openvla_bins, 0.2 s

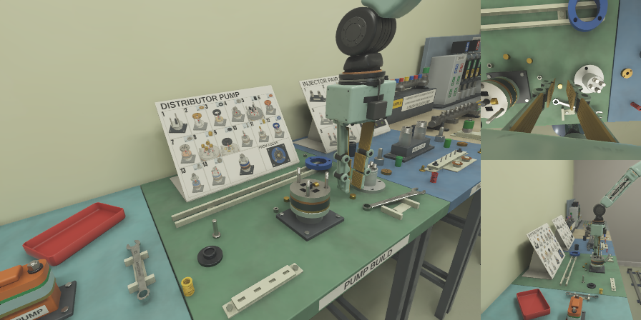R 285 52 597, 9 92 37, 94 -20 26, 33. Base. Camera 344, -9 -92 -37

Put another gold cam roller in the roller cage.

129 138 132 128 128 128 18 128 128 128
